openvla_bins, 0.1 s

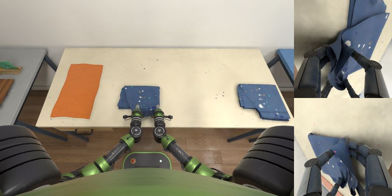R 71 94 946, 0 -14 99, 0 99 14, 28, tips 0 -23 146, 12 22 147, -12 22 147. L -61 93 946, 0 -14 99, 1 -99 -14, 29, tips 0 23 145, 12 -23 147, -12 -22 147. Base. Head 0 63. Camera 1724, 0 -45 -89

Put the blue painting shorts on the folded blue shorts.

128 131 127 128 128 128 55 128 128 128 128 128 128 128 128 128 128 131 127 128 128 128 35 128 125 126 128 130 127 128 130 127 128 128 128 128 128
